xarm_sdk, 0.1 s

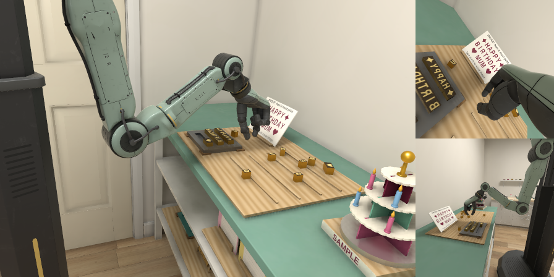R 569 -112 84, 2 -15 -99, 100 -6 3, 8, tips 20 37 148, 21 75 150, 8 52 89, -13 48 79. Base. Camera -246 -674 452, 68 63 -38, 70 -71 6
arm.set_servo_cartesian([569.0, -112.1, 83.5, 178.5, 8.3, 86.5])
arm.set_gripper_position(59)
arm.move_thumb(19.8, 36.6, 147.8)
arm.move_index(20.9, 75.0, 149.6)
arm.move_middle(8.0, 52.4, 88.9)
arm.move_ring(-13.3, 48.3, 78.9)
base.move(0.0, 0.0, 0.0)

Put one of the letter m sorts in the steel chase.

arm.set_servo_cartesian([591.1, -140.6, 82.7, 178.0, 8.9, 69.4])
arm.set_gripper_position(11)
arm.move_thumb(19.8, 38.6, 147.2)
arm.move_index(21.5, 72.7, 149.0)
arm.move_middle(8.1, 52.4, 87.7)
arm.move_ring(-13.3, 48.2, 78.0)
base.move(0.1, 0.0, 0.0)
